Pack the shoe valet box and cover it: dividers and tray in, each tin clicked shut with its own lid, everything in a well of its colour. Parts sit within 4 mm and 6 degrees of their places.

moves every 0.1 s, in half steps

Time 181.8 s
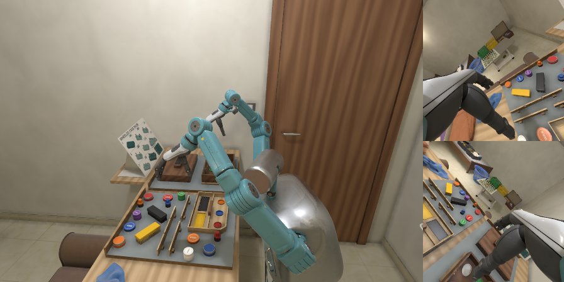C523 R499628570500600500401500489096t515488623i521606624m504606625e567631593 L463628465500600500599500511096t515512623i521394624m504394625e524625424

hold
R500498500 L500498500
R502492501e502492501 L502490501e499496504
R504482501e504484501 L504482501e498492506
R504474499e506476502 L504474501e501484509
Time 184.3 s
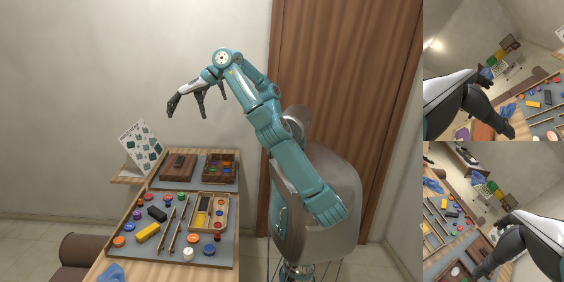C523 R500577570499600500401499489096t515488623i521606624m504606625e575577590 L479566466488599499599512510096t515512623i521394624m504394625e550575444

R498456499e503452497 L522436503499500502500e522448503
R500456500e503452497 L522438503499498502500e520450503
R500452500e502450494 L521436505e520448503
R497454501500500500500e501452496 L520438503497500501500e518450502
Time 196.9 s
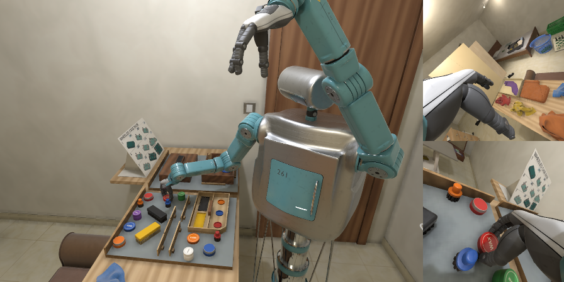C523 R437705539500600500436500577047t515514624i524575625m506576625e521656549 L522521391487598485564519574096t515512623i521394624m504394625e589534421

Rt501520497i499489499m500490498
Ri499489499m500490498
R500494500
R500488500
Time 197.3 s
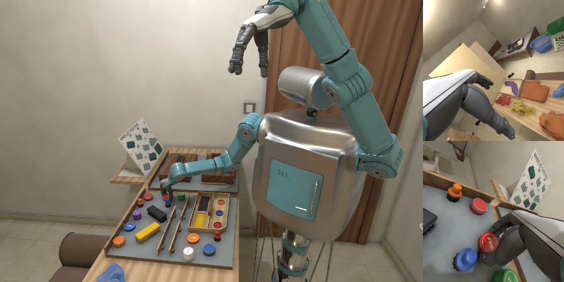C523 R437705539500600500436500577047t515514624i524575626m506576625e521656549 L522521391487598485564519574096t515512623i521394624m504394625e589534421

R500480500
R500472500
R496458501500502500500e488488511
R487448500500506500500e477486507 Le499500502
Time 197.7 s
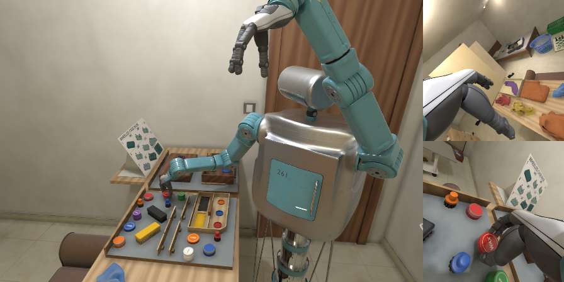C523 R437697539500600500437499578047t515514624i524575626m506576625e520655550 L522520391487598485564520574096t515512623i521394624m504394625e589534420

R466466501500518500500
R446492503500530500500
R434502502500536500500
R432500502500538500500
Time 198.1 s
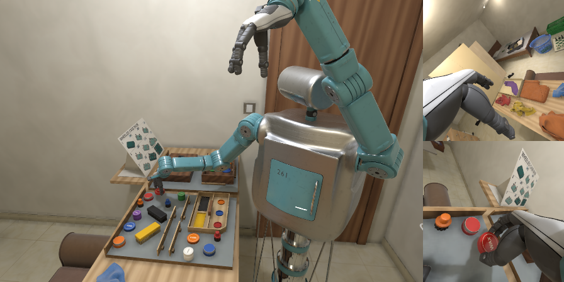C523 R425695539500600500455500589047t515514624i524575626m506576625e508654543 L521521391487598485564519574096t515512623i521394624m504394625e589534421

R434492502499538502500
R438488502499536502500
R444488502501530503500
R457492502502524501500
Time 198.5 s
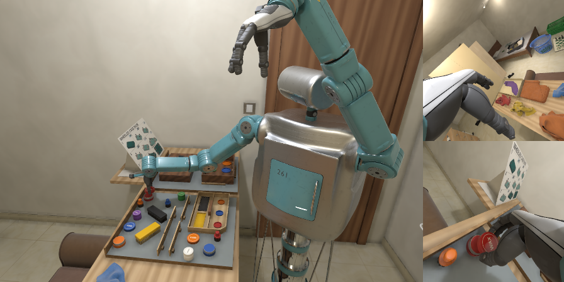C523 R413693540499600500479500598047t515514624i524575626m506576625e492648531 L522521391487598485564520574096t515512623i521394624m504394625e589534421

R477496500500514500500
hold
hold
hold
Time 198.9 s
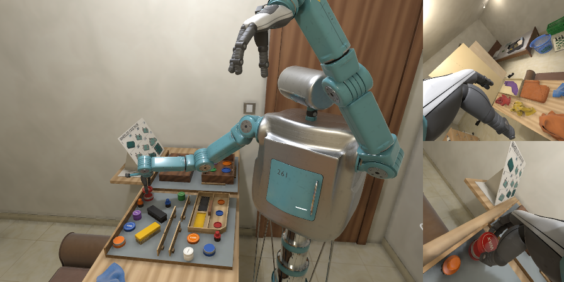C523 R411692540499600500483500598047t515514624i524575626m506576625e488645528 L522521391487598485564520574096t515512623i521394624m504394625e589534421

R499516502
R501530503
R502532501
R500528500
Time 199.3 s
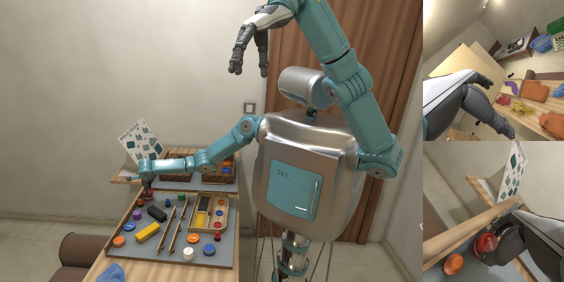C523 R411698540499600500483500598047t515514624i524575626m506576625e488646527 L522521391487598485564519574096t515512623i521394624m504394625e589534421

R500524500
R500520500
R500516500
R500512500
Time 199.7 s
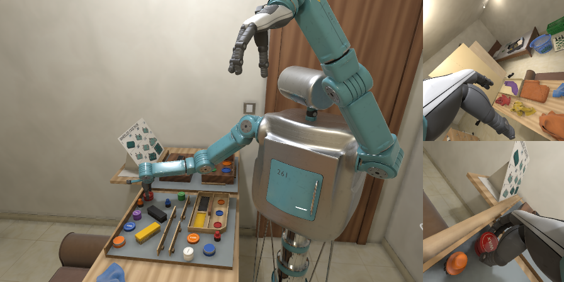C523 R411702540499600500483500598047t515514624i524575626m506576625e488646526 L522521391487598485564519574096t515512623i521394624m504394625e589534421

R500508500
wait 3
R500500500t501510499i499495499m500495499
R500498500t501500500i500500501m500499500
R500498500t500499500i500501500m500501500
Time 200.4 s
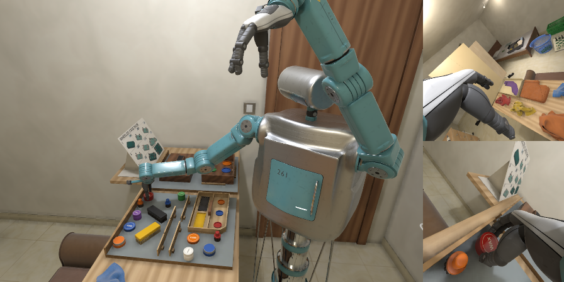C523 R411702540499600500483500598049t515512625i524576626m506576625e488646526 L522521391487598485564519574096t515512623i521394624m504394625e589534421

R500494500t500499500i500502500m500502500
R500484500t500499500i500502500m500502500
R500476500t500498500i500503500m500503500
R500484500t500496500i500507500m500505500
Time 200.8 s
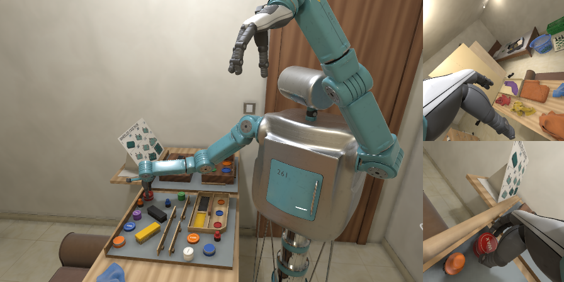C523 R411699540499600500482500598053t515511625i524579626m506579625e489646527 L522521391487598485564519574096t515512623i521394624m504394625e589534421

R500494500t500498500i500505499
Rt500500499
Rt500501500
Rt500504500i499497500m500497500
Rt500508500i499492500m500491500
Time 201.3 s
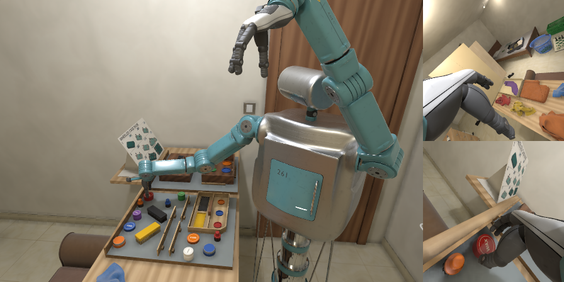C523 R411698540499600500482500598057t515510624i524583625m506583625e489646527 L522521391487598485564519574096t515512623i521394624m504394625e589534421

R500502500t500512500i500488500m500488500
Rt500512500i500488500m500488500
R501502498501500498500t500510500i500489500m500495500
Rt500508500i500495500m500495500
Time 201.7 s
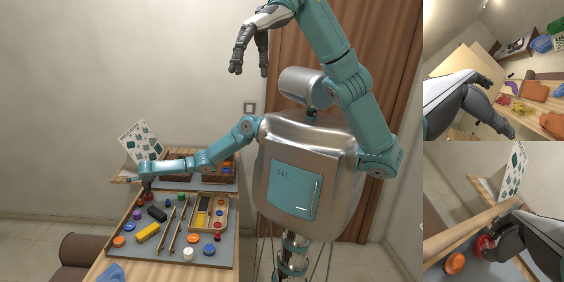C523 R411699540500600500482500598030t515524624i524568625m506570625e488646526 L522521391487598485564519574096t515512623i521394624m504394625e589534421

Rt500503500i500497500m500496500
Rt499500500m500499500
R500502500t500503499i500497499m500497499
Rt500502500i500499500m500499500
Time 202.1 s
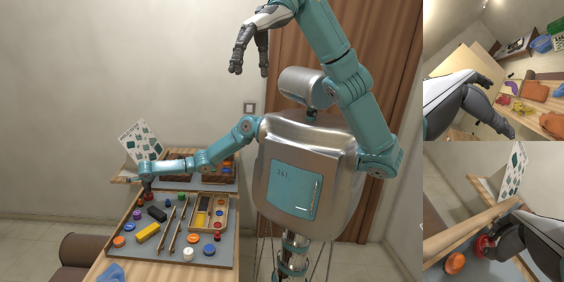C523 R411699540500600500483500598024t515527624i524565625m506567625e488646526 L522521391487598485564519574096t515512623i521394624m504394625e589534421

R500504500t500504499i500499499m500497499
R500510500t501507499i499497500m500496499
R500514500t500499500i500501500m500501500
R500518500i500501501m500502501
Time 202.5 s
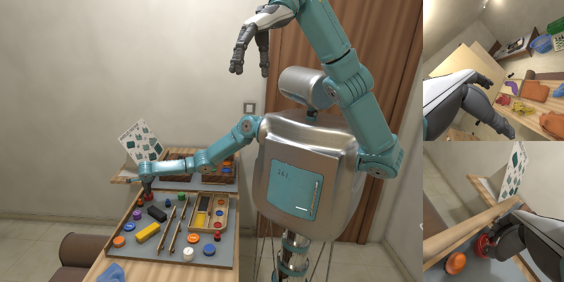C523 R411700540499600500482500598020t515529624i523564625m506564624e488646526 L522520391487598485564520574096t515512623i521394624m504394625e589534421

R500524500t500498501m500502501
Rt500498501i501502501m500502501
Rt501498501i501503501m500502501
Rt501497501m500502501
Ri501504501
R502520501t502494501i501507501m500506501
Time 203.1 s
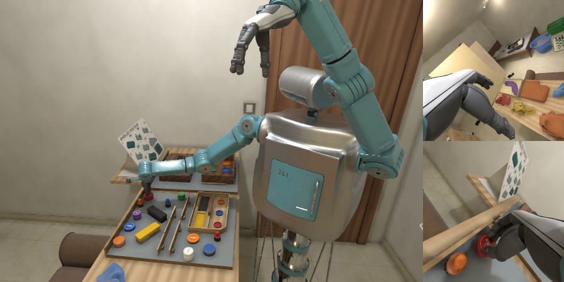C523 R411700540499600500483500598020t514529624i523564625m506565625e488646526 L522521391487598485564520574096t515512623i521394624m504394625e589534421

R502508501t502487501i501514500m500513501
R502494501t502479500i501519500m500518500
R502492501t502471499i501524499m500522499
Rt500481499i500514499m500516499
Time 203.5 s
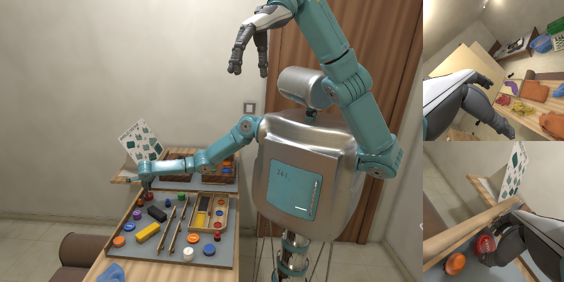C523 R411699540500600500483500598063t517507624i525586625m506585625e488646526 L521521391487598485564519574096t515512623i521394624m504394625e589534421

Rt499495500i499504500m500506500
Rt498504501m500498501
Ri499497501
Rt500504500
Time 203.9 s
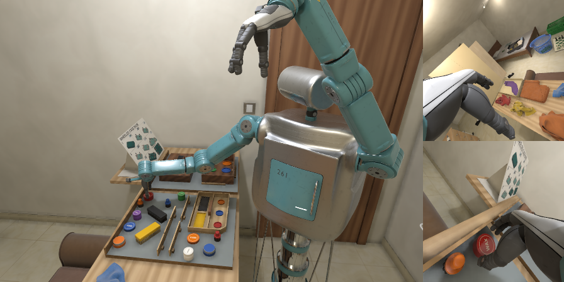C523 R411699540500600500483500598064t515507625i524586625m506586625e488646526 L522521391487598485564519574096t515512623i521394624m504394625e589534421

Ri500499500m500499500
hold
hold
R498502499
R500512500
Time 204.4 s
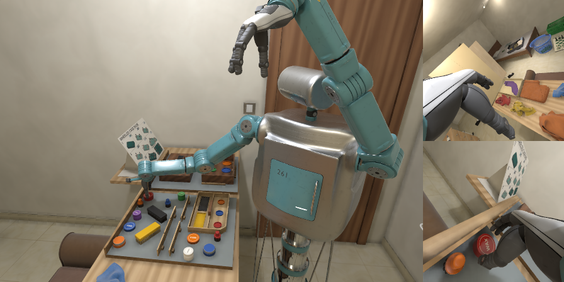C523 R411699540500600500483500598062t515509624i524585625m506586625e488646526 L522521391487598485564519574096t515512623i521394624m504394625e589534421

R500522500
R501522498
R500514500
hold
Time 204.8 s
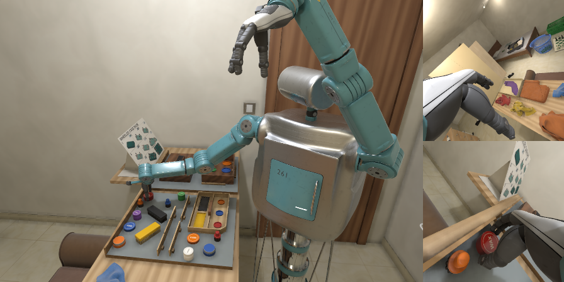C523 R411703540500600500483500598062t515509624i524585625m506585625e488646525 L522521391487598485564519574096t515512623i521394624m504394625e589534421

hold
R500500500
hold
Rt500503500i500497500m500497500
Rt500505500i500495500m500495500
Rt500505500i500495500m500495500
Rt500505500i500495500m500495500
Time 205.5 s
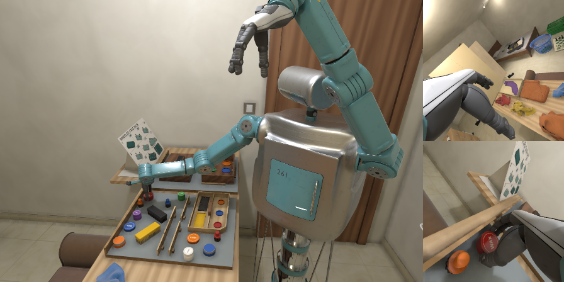C523 R411703540500600500483500598053t515513624i524581625m506581625e488646525 L522521391487598485564519574096t515512623i521394624m504394625e589534421

Rt500504500i500495500m500495500
Rt500504500i500495500m500495500
Rt500502500i500499500m500499500
Rt500510499i500497500m500496499
Rt501517498i499494499m500493498
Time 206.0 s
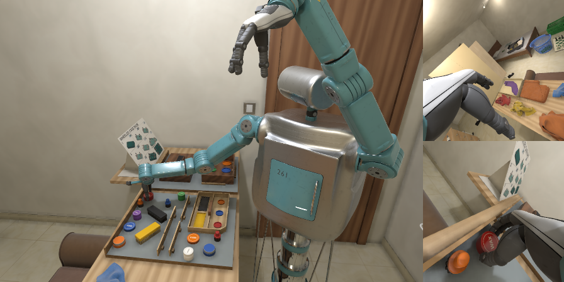C523 R411703540500600500483500598049t515515624i524578625m506578626e488646525 L522521391487598485564519574096t515512623i521394624m504394625e589534421

Rt501519497i499492499m500492498
Rt501519497i499490499m500490498
Rt501519497
R500498500
R500490500
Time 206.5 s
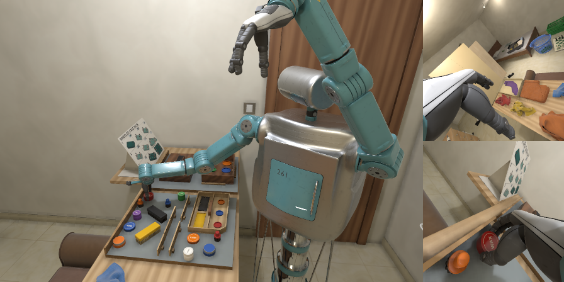C523 R411703540500600500483500598047t515516624i524577626m506578626e488646525 L522521391487598485564519574096t515512623i521394624m504394625e589534421

R500480500
R500460500
R506444506e504494527
R527448533500498500500 Le499500504
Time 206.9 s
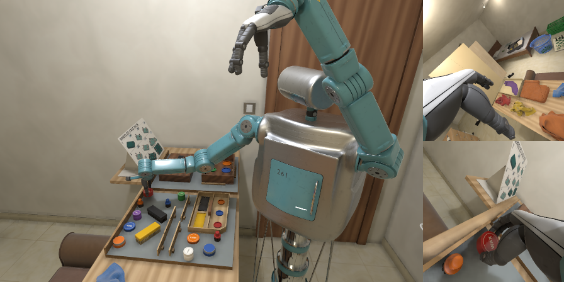C523 R411695540500600500483500598047t515516624i524577626m506578626e489646528 L522521391487598485564520574096t515512623i521394624m504394625e589534420

R549462559500494500500
R566478573498492499500
R573488576499490497500
R578492574501490498500
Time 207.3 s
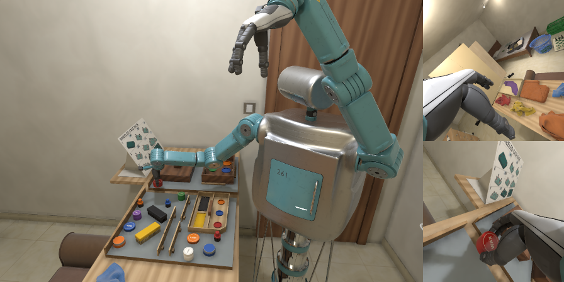C523 R424689554500600500477500597047t515516624i524577626m506578626e502649544 L522521391487598485564519574096t515512623i521394624m504394625e589534421

R581492570502490501500
R587492568500490500500e593508555
R588492564501490498500e595502550
R589490560501490498500e598498542
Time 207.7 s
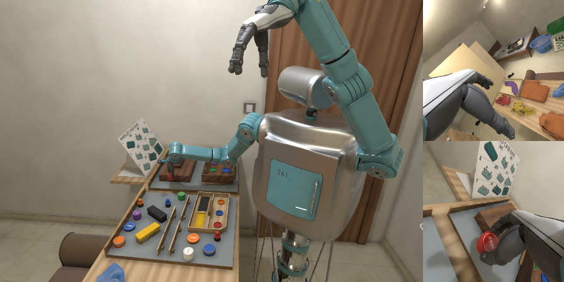C523 R442688569500600500469500595047t515516624i524577626m506578626e522652555 L522521391487598485564520574096t515512623i521394624m504394625e589534421

R593488555500492500500e601496533
R595488550500492500500e605492526
R597490544501490498500
R601494539501490498500
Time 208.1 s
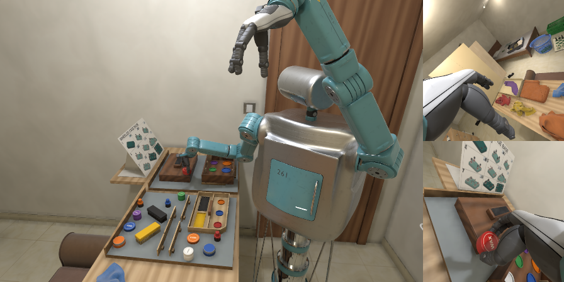C523 R463685580500600500463500593047t515516624i524577626m506578626e544650561 L522521391487598485564519574096t515512623i521394624m504394625e589534421

R602496535500490500500
R604498530500490500500
R605498526500490500500e615466485
R605500519500490500500e616444489
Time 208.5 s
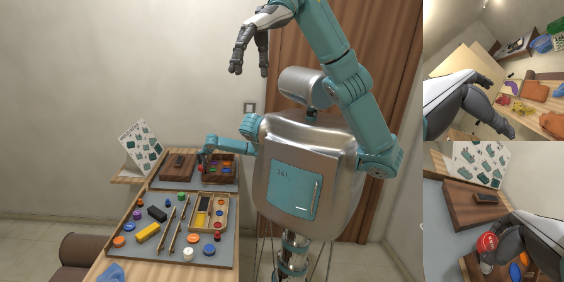C523 R485684586500600500456500590047t515516624i524577626m506578626e569645559 L522521391487598485564519574096t515512623i521394624m504394625e589534421

R607500516500490500500e615414497
R607500509501490498500t502519496e609392495 Le501500496
R606500505500492500500e598408473
R592500502498492499500e580450447
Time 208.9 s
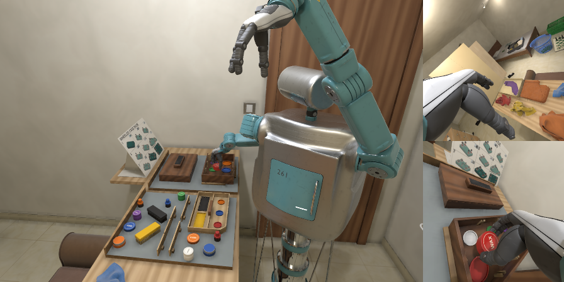C523 R505684589500600501450499586047t515516624i524577626m506578626e592626556 L522520391487598485564520574096t515512623i521394624m504394625e589534421

R572500500498494499500e556482441
R538500500e529496464
R513500500
hold
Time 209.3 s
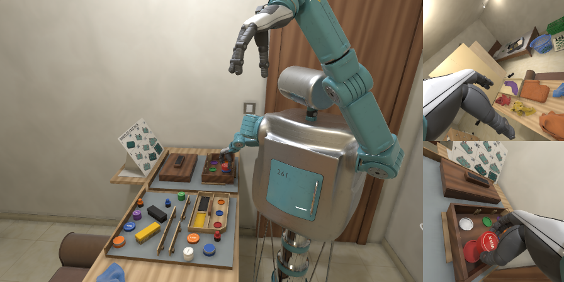C523 R517684589500600500447500585047t516516624i524577626m506578626e600624548 L522521391487598485564519574096t515512623i521394624m504394625e589534421

hold
R499534497499500491500e485504518
R499566497495500484500e471508534
R496568499495500484500e468508538 Le499500504
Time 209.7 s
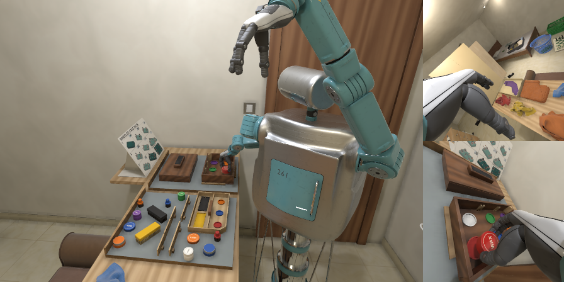C523 R518691588506600498447504585047t516516624i524577626m506578626e597624551 L522520391487598485564520574096t515512623i521394624m504394625e589534420

R496552499496500486500e472506531
R498532499e483502519
R500518500e490500509
R493508502e490500509 Le499500502
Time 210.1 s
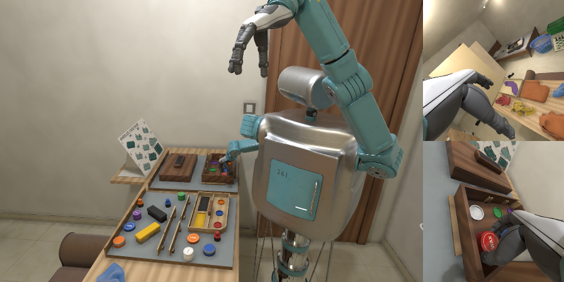C523 R517699588512599497447509585047t516516624i524577626m506578626e593625556 L522520391487598485564520574096t515512623i521394624m504394625e589534420

R488504504e490502509
R493506502503500510500e504500495
R503506499505500516500 Le501500504
R508504496505498516500
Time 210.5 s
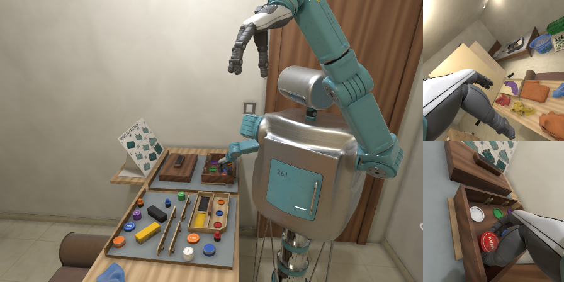C523 R516701588506600499447504585047t516515624i524577626m506577626e594626555 L522521391487598486564519574096t515512623i521394624m504394625e589534420

R507506498502498513500e518498479
R506504500 Le500500500
hold
hold
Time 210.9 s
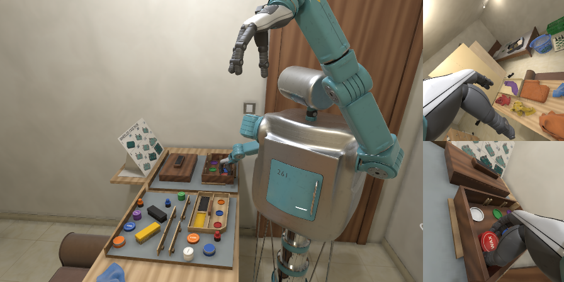C523 R517701588500600500446500584047t516515624i524577626m506577626e596625552 L522521391487598486564519574096t515512623i521394624m504394625e588534421

hold
R500500500t501515498i499493499m500493498
Rt500505500i500498500m500498500
R500498500t500499500i500501500m500501500
R500496500t500499500i500501500m500501500
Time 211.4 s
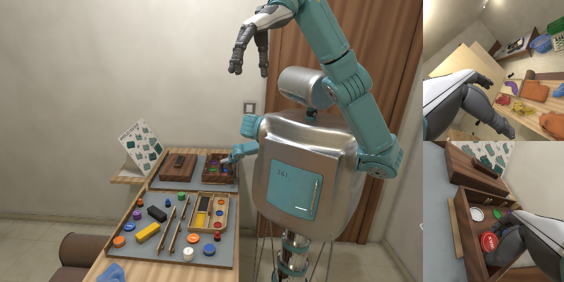C523 R517701588500600500446500584049t515514624i524578626m506578626e596625552 L522521391487598485564519574096t515512623i521394624m504394625e589534421

R500494500t500499500i500502500m500502500
R500488500t500498500i500502500m500502500e505502493
R500466500t500495500i500507500m500506500e509500486
R494446498t500491500i500510500m500509500e510496489 Le500500500
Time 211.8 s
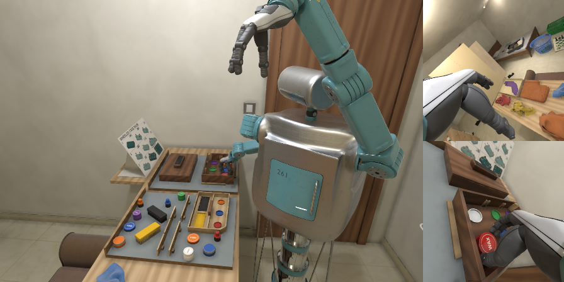C523 R517697588500600499446501584054t515512624i524581626m506581626e597625551 L522520391487598485564520574096t515512623i521394624m504394625e589534420

R468442489502496501500t500493500e492498510
R435454480500490500500e467502539
R411474469500486500500e443504561 Le501500504
R403492462500484500500e428506568
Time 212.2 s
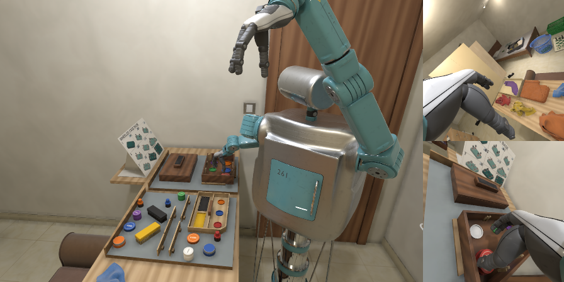C523 R505688584500600500441500581069t515505624i524589626m506589626e592625558 L522521391487598485564519574096t515512623i521394624m504394625e589534421

R400500459500482500500e422532549
R401502455500480500500e423568516
R403502450500480500500e422576500
R406502446500480500500 Le499500504
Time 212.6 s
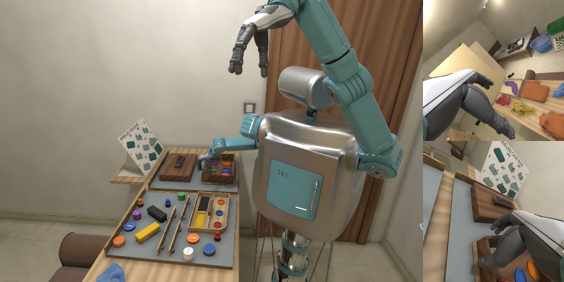C523 R484688575500600500430500572069t515505624i524589626m506589626e575636564 L522521391487598485564520574096t515512623i521394624m504394625e589534420

R408504441500478500500
R412506436499476502500
R419508430499476502500
R426508421500474500500
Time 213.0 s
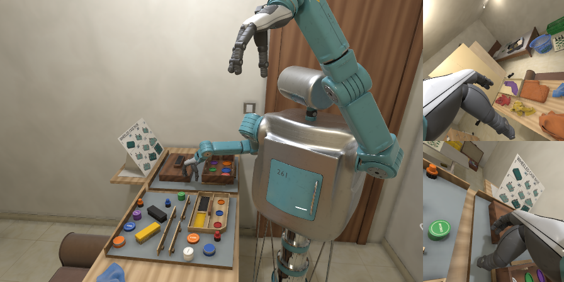C523 R465689561500600500419500559069t515505624i524589626m506589626e556643566 L522521391487598485564519574096t515512623i521394624m504394625e588534421

R435508414500474500500
R442506410499474502500e430514495
R455506404499472502500
R468506398500472500500
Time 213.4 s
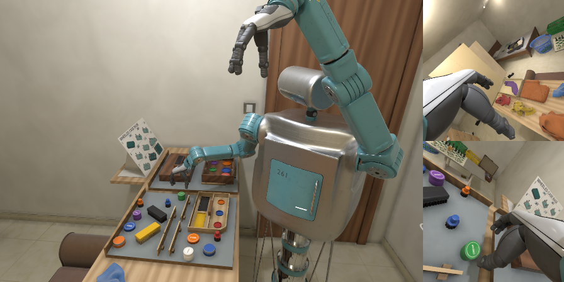C523 R453691542500600500409500542069t515505624i524589626m506589626e541647565 L522521391487598485564519574096t515512623i521394624m504394625e588534421

R482504394500472500500
R493504392500472500500
R506504392498474499500
R516504393498474499500e467514478
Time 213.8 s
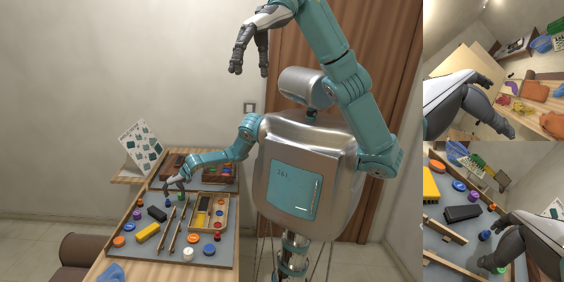C523 R451692519500600501403500523069t515505624i524589626m506589626e532651559 L522521391487598485564520574096t515512623i521394624m504394625e588534421

R526502395497476501500e472514478
R533502397500476500500 Le501500496
R539504399498478499500
R545504401498480499500
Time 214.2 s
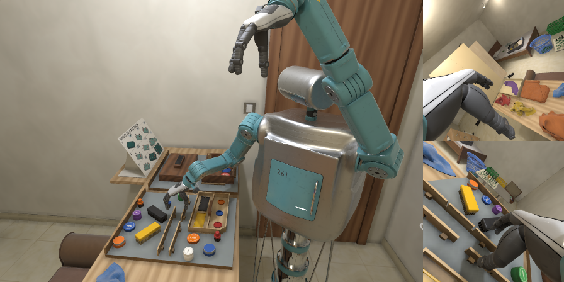C523 R458692497500600501400500505069t515505624i524589626m506589626e526654554 L522521391487598485564520574096t515512623i521394624m504394625e589534421

R550504403498480499500
R555504407500480500500
R559506410500482500500
R560508413498484499500e499524453
